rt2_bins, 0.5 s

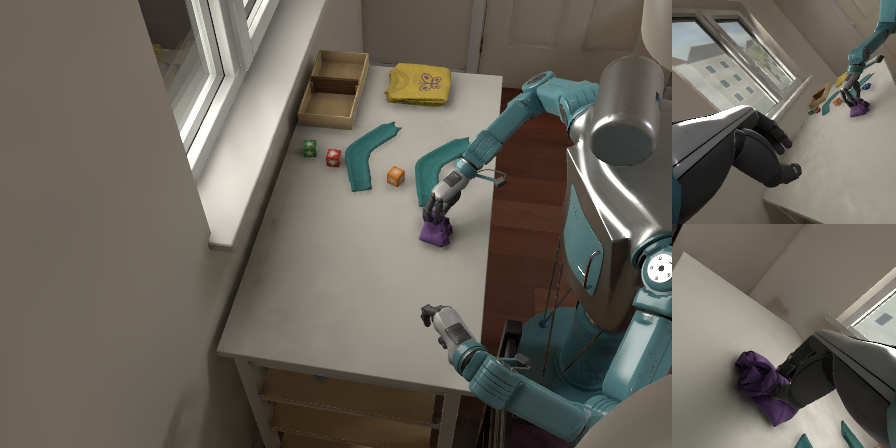R 437 -218 39, 32 18 -93, 81 46 37, 4, tips 10 30 124, 21 47 125, 4 51 127. L 540 222 232, 17 -47 -87, -30 81 -50, 27, tips 15 -26 124, 21 -67 125, 4 -68 125. Base. Camera 758 910 1423, -3 -64 -77, -99 12 -6

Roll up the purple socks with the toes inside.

0 124 125 130 123 136 128 152 124 78 145 133 176 141 126 164 136 128 128 128 128 128 128 184 128 128 128 128 128 128 128 128 128 128 128 128
